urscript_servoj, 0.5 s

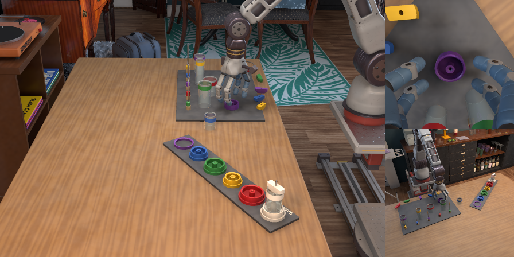R joints -4 22 113 0 44 -45, 794 32 51, 1 0 -100, 66 75 0, 65, tips 19 -41 146, 18 40 146, -18 41 146, -18 -41 146. Torso joints 344. Base. Camera 944 1577 772, -1 -88 -48, -100 0 1
servoj([-0.0680, 0.3868, 1.9777, -0.0054, 0.7685, -0.7819])
rq_move(123)
set_thumb([0.019, -0.041, 0.146])
set_index([0.018, 0.040, 0.146])
set_middle([-0.018, 0.041, 0.146])
set_ring([-0.018, -0.041, 0.146])
set_torso([0.344])
set_base([0.000, 0.000, 0.0000])

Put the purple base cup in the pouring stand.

servoj([-0.0694, 0.3975, 1.9806, -0.0088, 0.7546, -0.7781])
rq_move(144)
set_thumb([0.019, -0.036, 0.146])
set_index([0.018, 0.035, 0.146])
set_middle([-0.018, 0.036, 0.146])
set_ring([-0.018, -0.036, 0.146])
set_base([0.000, 0.000, -0.0002])
